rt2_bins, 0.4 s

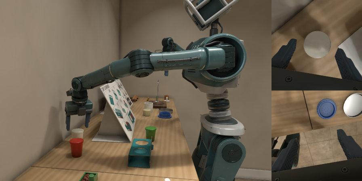R 231 -378 309, 0 0 -100, 1 -100 0, 76. L 645 158 88, 17 -21 -96, -77 -63 0, 76. Base. Camera 284 1067 384, 10 -99 -13, -99 -11 2

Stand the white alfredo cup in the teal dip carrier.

0 128 128 128 128 128 128 79 130 124 111 128 128 128 80 128 128 128
